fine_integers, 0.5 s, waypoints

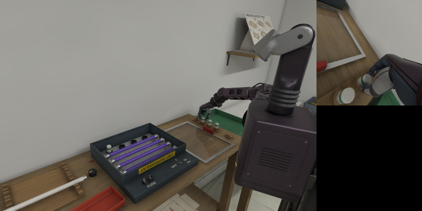R 339 -616 40, 0 0 -100, 100 0 0, 12, tips 12 22 104, 13 57 105, 5 37 62, -9 34 55, -18 33 50. Base. Camera 149 582 591, 36 -85 -38, -91 -40 4
33939,-61558,4030,22146,22230,9,1242,1228,2173,10439,1271,5670,10541,537,3679,6216,-853,3428,5508,-1809,3306,5029,0,0,0

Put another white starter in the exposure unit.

33944,-61559,4022,22148,22231,11,0,1379,3643,10077,1505,4019,10086,538,3678,5966,-853,3428,5308,-1759,3306,4829,-2,-6,0
